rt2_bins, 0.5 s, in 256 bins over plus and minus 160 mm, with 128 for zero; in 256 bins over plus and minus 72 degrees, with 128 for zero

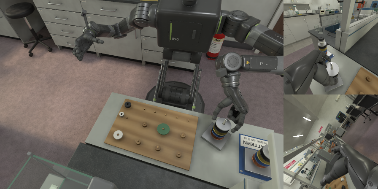R 377 -380 1045, 54 83 15, 83 -55 2, 96, tips 15 -12 123, 21 106 124, 4 106 125, -13 107 122, -28 104 102. L 539 216 917, 50 -26 -82, -49 -87 -2, 40, tips 14 -9 125, 15 -84 125, 6 -43 71, -10 -40 62, -21 -39 55. Base. Camera 925 40 1513, -58 -21 -78, -28 96 -5

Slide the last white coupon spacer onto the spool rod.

0 128 128 128 128 128 128 0 128 128 128 128 128 128 128 128 128 128 128 128 128 128 128 128 113 167 128 128 125 195 128 120 128 128 138 128 128 128 129 128 128 129 128 128 130 128 128 128
